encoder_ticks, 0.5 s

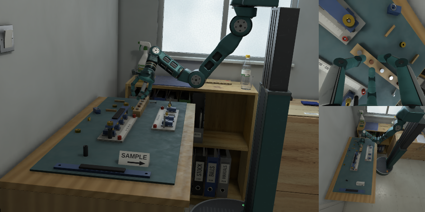R joints 9 29 94 46 -112 83, 575 6 958, 36 3 -93, 21 -98 5, 34, tips 0 -25 152, 22 13 153, -22 12 152. Torso joints 713. Base. Camera 302 1755 1409, 9 -96 -27, -99 -10 5
2155,2373,3120,2571,774,2989,34,0,-25,152,22,13,153,-22,12,152,713,0,0,2048

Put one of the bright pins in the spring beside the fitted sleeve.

2250,2520,2829,2441,765,2470,34,0,-25,152,22,12,153,-22,12,152,713,0,0,2048
